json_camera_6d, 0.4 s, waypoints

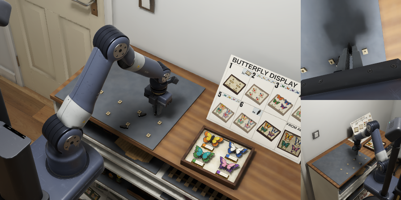R 29 46 1897, -3 69 72, 80 45 -40, 10. Base. Camera 1443, 3 -69 -72
{"arm": {"position": [0.029, 0.046, 1.897], "rotation": [0.604, -0.564, 0.563, 0.796, 0.455, -0.399], "gripper": 0.010}, "base": [0.000, 0.000, 0.000]}

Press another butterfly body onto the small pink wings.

{"arm": {"position": [0.067, 0.049, 1.847], "rotation": [0.863, -0.349, 0.366, 0.505, 0.635, -0.585], "gripper": 0.000}, "base": [0.000, 0.000, 0.000]}
